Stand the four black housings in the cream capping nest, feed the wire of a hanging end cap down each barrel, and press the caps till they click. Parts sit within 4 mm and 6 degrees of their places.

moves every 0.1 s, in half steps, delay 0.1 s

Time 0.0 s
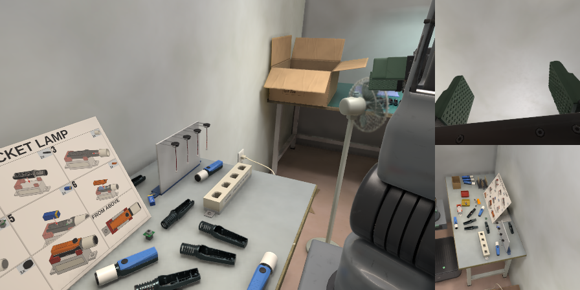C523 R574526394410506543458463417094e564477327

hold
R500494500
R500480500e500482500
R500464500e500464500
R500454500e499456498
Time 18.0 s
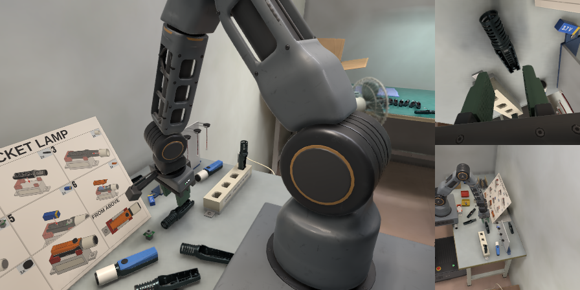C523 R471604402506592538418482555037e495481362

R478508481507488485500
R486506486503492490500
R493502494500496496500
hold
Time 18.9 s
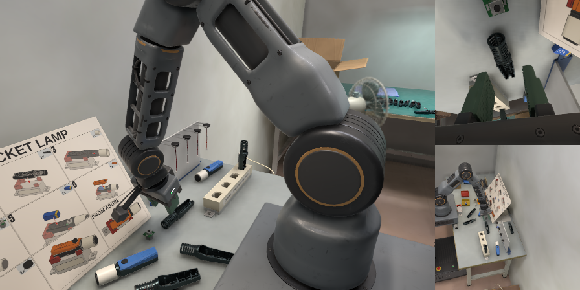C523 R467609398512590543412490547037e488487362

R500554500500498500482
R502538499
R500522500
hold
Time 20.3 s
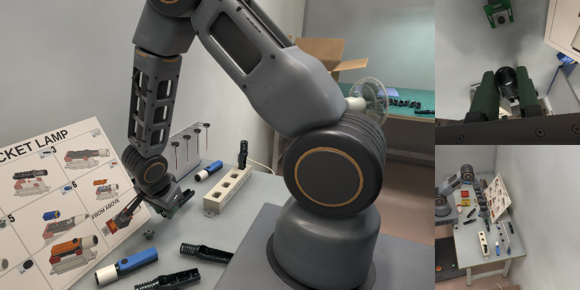C523 R467609399510590542414487549024e488486362

R524454525494518524500
R526468529493520526500
R526474529492522529500
R525476527492522529500
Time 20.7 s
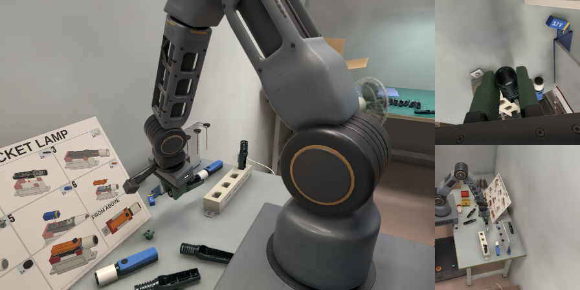C523 R472599404498593536425475561024e501477362

R525476527493520528500
R526478529493520528500
R526478529492522529500
R526478529492522529500
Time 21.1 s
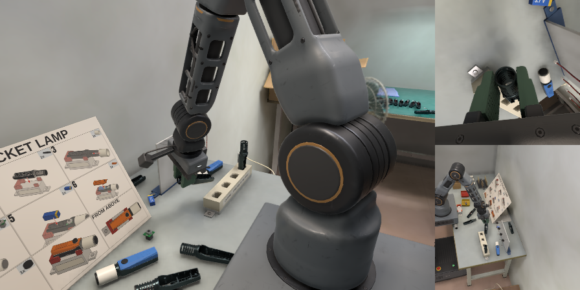C523 R477595410484593532442465574024e510473363

R526478529492522531500
R526478529492520529500
R528480528492520529500
R528480528493522528500
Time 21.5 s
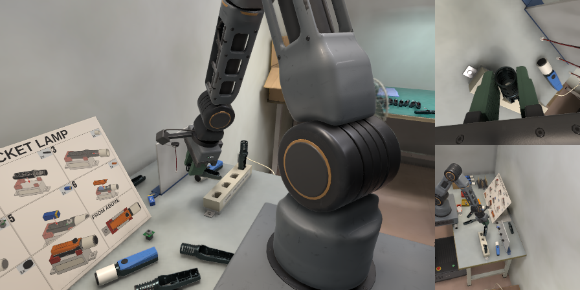C523 R483590416468590530464459584024e518471364

R526480529494522530500
R528480530492522531500
R528482530492520529500
R528484530490522529500
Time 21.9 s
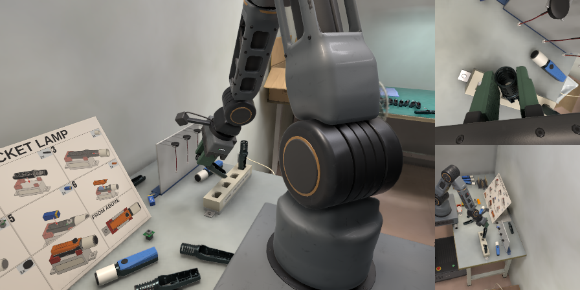C523 R489585423453582532490459591024e526471366

R528486530490522531500
R530486529492522531500
R533486530492522531500
R531488531490520529500
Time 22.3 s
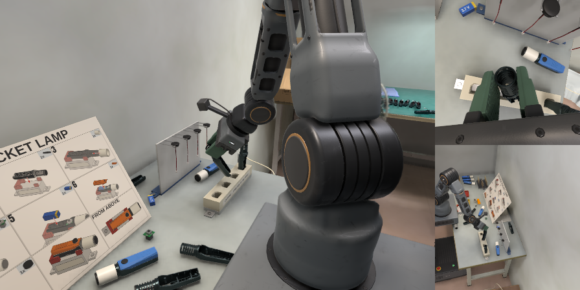C523 R495582429440572535515466593024e531472370

R531490531490520529500
R533492530490522531500
R535494530492522531500
R535498530490522531500
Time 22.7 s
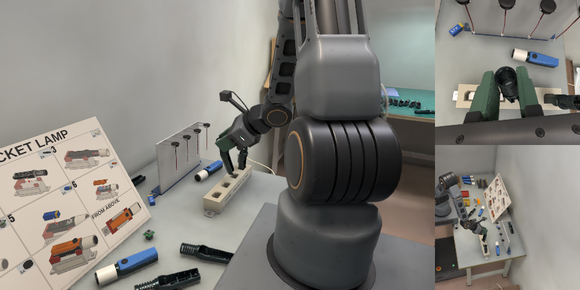C523 R502580436431560541535479591024e536475376

R533502532490522531500
R533508530490520529500
R531512527491518527500
R526510522493516522500
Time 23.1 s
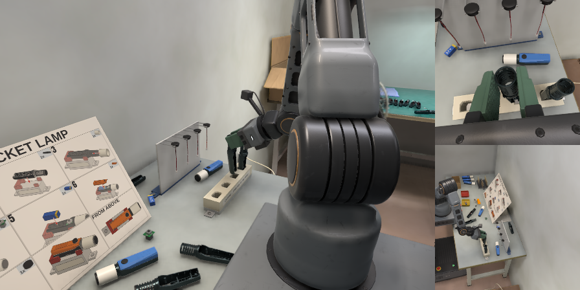C523 R509582443426548547552496585024e542481383

R518508515495512515500
hold
R503502501
hold
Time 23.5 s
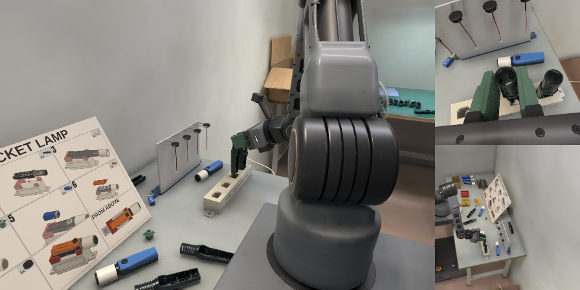C523 R511583445426544550556501583024e544483385

hold
R500508500
R500518500
R500530500
R500536500
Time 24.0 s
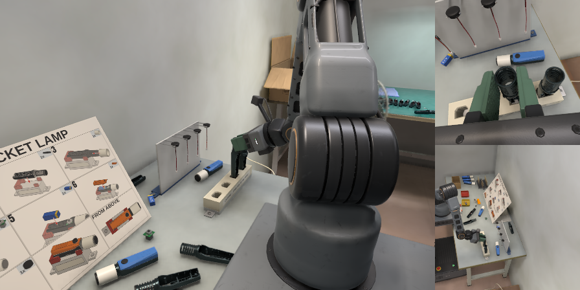C523 R511585445426544550556501583024e544484387

R500534500
R500528500500500500514
R500518500
R500510500
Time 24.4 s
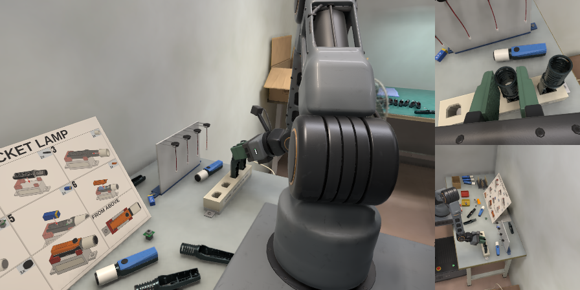C523 R511592445426544550556501583024e545490392

hold
hold
hold
R500500500
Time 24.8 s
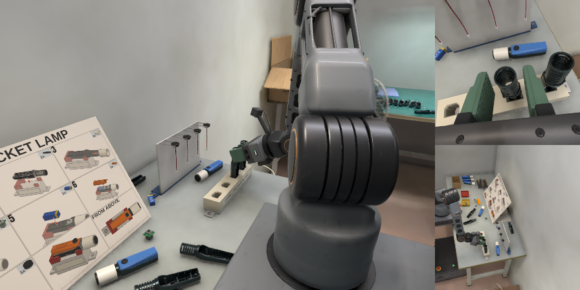C523 R511593445426544550556501583038e545490392

hold
hold
hold
hold
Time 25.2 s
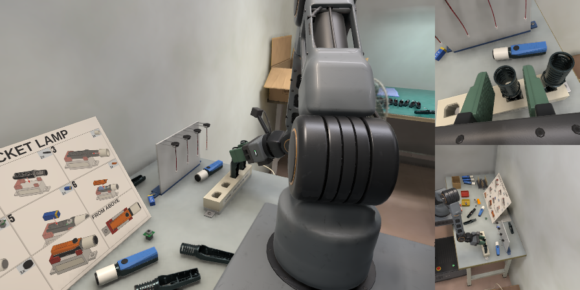C523 R511593445426544550556501583038e545490393

hold
R515486490
R529474476499498498500
R522474457497498486500
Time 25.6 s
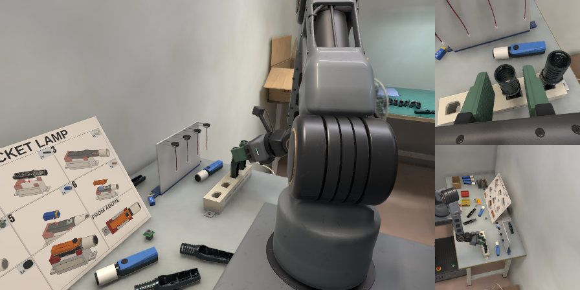C523 R514590442426545550556501583038e547488390

R503484445495500474500
R483494444492500467500
R477504449491500465500
R472510453491500465500
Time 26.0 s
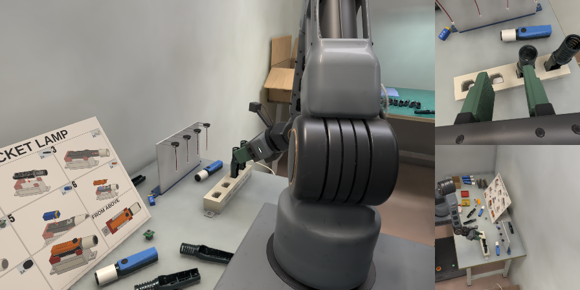C523 R513589431437562547555493583038e541477379

R468512454491498465500
R468512454490498463500
R469512456490498463500
R469512458489498466500
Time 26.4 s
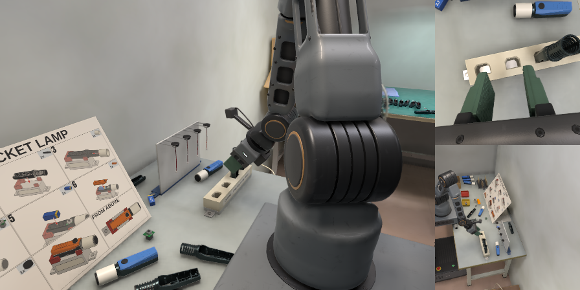C523 R506591421456580541551484585038e532472370

R469512456487496466500
R469512456487496466500
R470512456485496467500
R470512456484496468500
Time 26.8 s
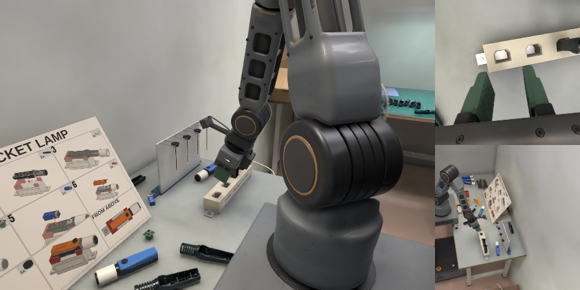C523 R501594413475591534544480587038e526470365

R471510457484496468500
R470512454482496468500
R470514449478494470500
R471516447476494471500
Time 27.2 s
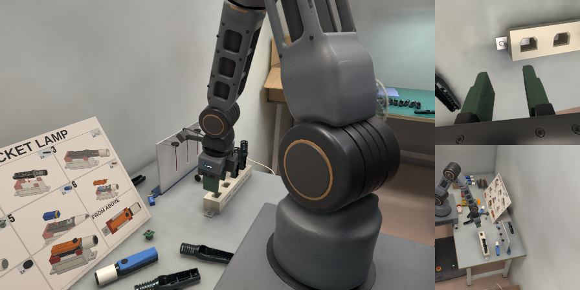C523 R495596403497598522537481591038e519470362

R471518445477494472500
R470518443477496472500
R471520440475496473500
R471522440475494473500
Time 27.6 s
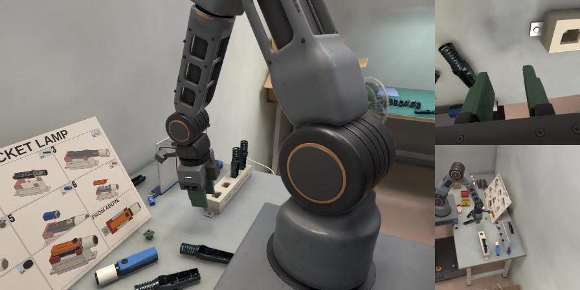C523 R489599391517598505530490595038e509473362

R471524440476496475500
R473524440476496477500
R476520447479496478500
R483516460483496483500
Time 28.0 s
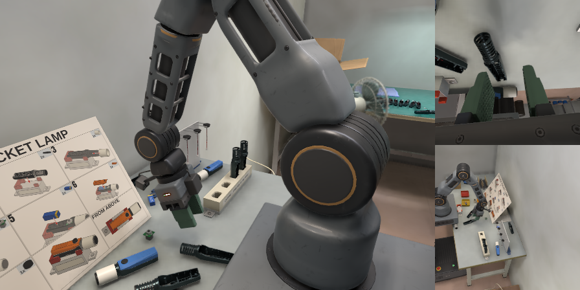C523 R483604377538592488525502597038e494482363

R488510474488498490500
R495506487
R499502496
hold
